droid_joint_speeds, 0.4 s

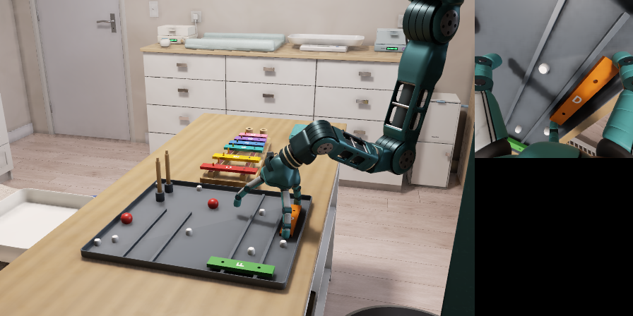R joints -62 7 110 -34 -79 -140, 339 315 797, 17 5 -99, -95 -27 -17, 148, tips 0 -93 146, 86 49 143, -86 50 142. Torso joints 625. Base. Camera -165 1290 1366, 49 -79 -35, -85 -53 0

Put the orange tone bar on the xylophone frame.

[0.02, 0.16, 0.02, -0.11, -0.25, 0.04, 0.00, 0.000, 0.000, 0.000, 0.000, 0.000, 0.000, 0.000, 0.000, 0.000, 0.000, 0.000, 0.000, 0.000]
